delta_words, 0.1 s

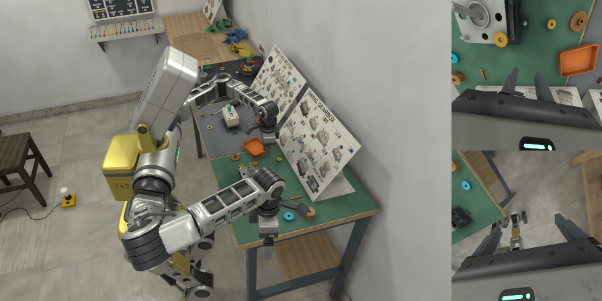R 69 763 497, 0 100 0, 0 0 -100, 110. L 125 921 1003, 0 100 0, -4 0 100, 34. Base. Camera 1055, -3 67 74, 100 5 0

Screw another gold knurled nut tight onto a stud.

R right 0 L right 24 down 20 away 27 ccw 14 B500500500
